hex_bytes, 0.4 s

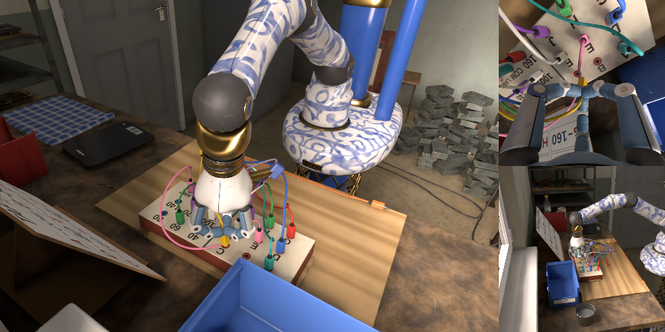R -31 419 393, -1 100 6, -11 6 -99, 1, tips 0 -8 134, 6 3 132, -8 6 134. Base. Camera 521, 2 58 82, 100 -3 0

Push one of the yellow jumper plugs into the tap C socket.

7E779B8617A27FE7FEF6D8008018017F37FF7F480E7FF7F5800800800
